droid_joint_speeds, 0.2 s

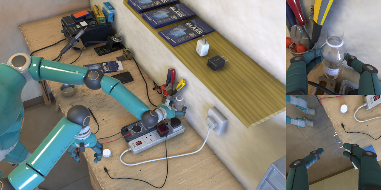R joints 127 53 -65 92 103 -105 52, 518 -80 196, 1 0 -100, 95 32 1, 50, tips 0 -34 146, 12 33 147, -12 33 147. L joints 115 37 -98 38 -140 82 14, 792 375 86, 41 83 -38, 90 -45 0, 50, tips 0 34 145, 12 -32 146, -12 -34 146. Torso joints 328. Camera 846 -645 1178, -15 68 -72, 97 25 3

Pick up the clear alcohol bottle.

[0.00, 0.00, 0.00, 0.00, 0.00, 0.00, 0.00, 0.60, 0.000, 0.000, 0.000, 0.000, 0.000, 0.000, 0.000, 0.000, 0.000, 0.06, 0.01, 0.01, 0.01, 0.02, 0.03, -0.05, 0.72, 0.000, 0.000, 0.000, 0.000, 0.000, 0.000, 0.000, 0.000, 0.000, 0.000]
